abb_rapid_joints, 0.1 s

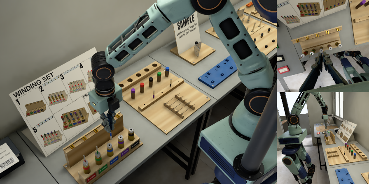R joints -34 33 24 103 -18 48 57, 327 387 207, 0 -1 -100, 17 -98 1, 5. Torso joints 428. Base. Camera -303 677 1049, 60 -39 -70, -54 -84 1
MoveAbsJ [-34.0,33.0,24.2,103.3,-18.0,48.0,57.0], vmax, fine, tool0;
g_MoveTo 4.6;
Set_torso [428.3];
Set_base [0.0,0.0,0.0];

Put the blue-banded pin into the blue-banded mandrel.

MoveAbsJ [-35.4,34.7,23.6,102.8,-18.6,46.4,58.3], vmax, fine, tool0;
g_MoveTo 0.0;
Set_base [-0.1,0.1,0.0];
